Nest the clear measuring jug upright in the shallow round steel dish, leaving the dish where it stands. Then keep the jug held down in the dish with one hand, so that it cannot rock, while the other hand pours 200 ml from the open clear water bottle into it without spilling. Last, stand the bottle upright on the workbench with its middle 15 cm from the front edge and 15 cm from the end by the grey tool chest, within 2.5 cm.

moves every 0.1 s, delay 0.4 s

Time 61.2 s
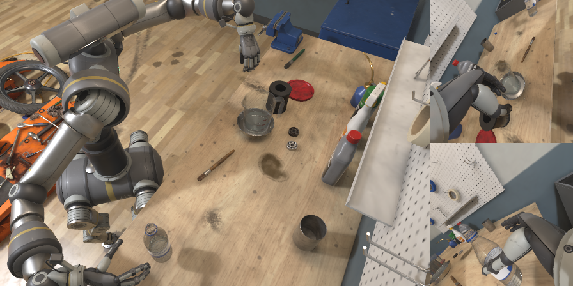C553 R449687301561521577579497438081t513490603i518588605m504589605r489590602l477586587e362695346 L526673469496599511469488594026t512480604i518441605m504441605r490441602l477439592e462648529

hold
hold
hold
hold
hold
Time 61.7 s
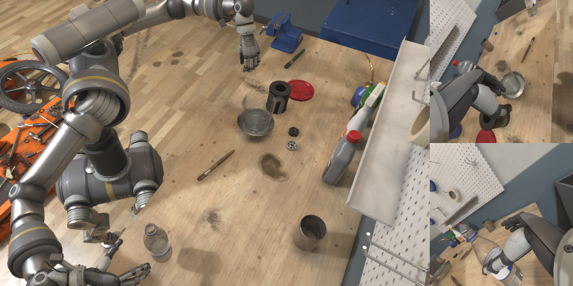C553 R449687301561521577579497438081t513490603i518588605m504589605r489590602l477586587e362695346 L526673469496599511469488594026t512480604i518441605m504441605r490441602l477439592e462648529

hold
hold
hold
hold
hold
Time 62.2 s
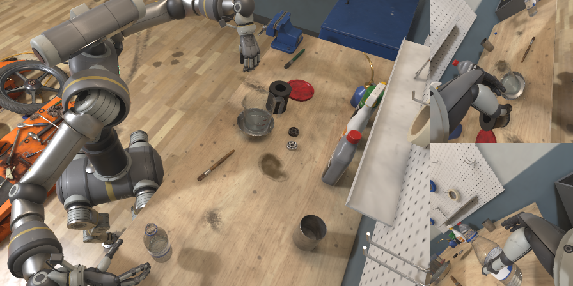C553 R449687301561521577579497438081t513490603i518588605m504589605r489590602l477587587e362695346 L526673469496599511469488594026t512480604i518441605m504441605r490441602l477439592e462648529

hold
hold
hold
hold
hold
